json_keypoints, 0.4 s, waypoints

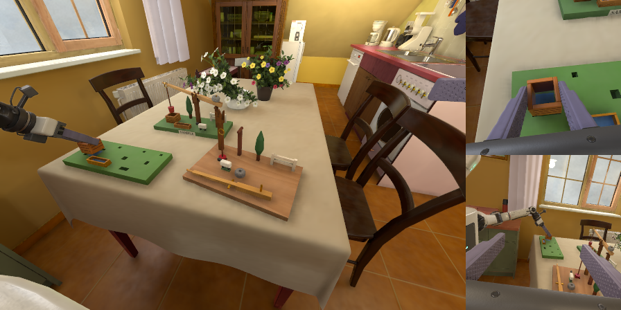R 375 -113 355, -1 100 -7, 100 1 -1, 128. L 443 740 71, 67 4 -74, 13 -99 6, 51. Base. Camera 150 35 418, 73 32 -60, 40 -92 0
{"right": {"points": [376.3, -232.7, 363.9, 300.6, -114.1, 355.9, 448.6, -112.0, 355.0]}, "left": {"points": [362.9, 735.1, 160.4, 447.9, 704.8, 73.6, 438.6, 775.1, 69.1]}, "base": [0.0, 0.0, 0.000]}

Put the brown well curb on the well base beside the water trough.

{"right": {"points": [376.3, -232.8, 363.8, 300.5, -114.2, 355.9, 448.5, -112.1, 355.0]}, "left": {"points": [362.1, 734.9, 157.2, 446.6, 708.2, 70.7, 439.1, 768.7, 66.3]}, "base": [-0.1, 0.0, 0.000]}
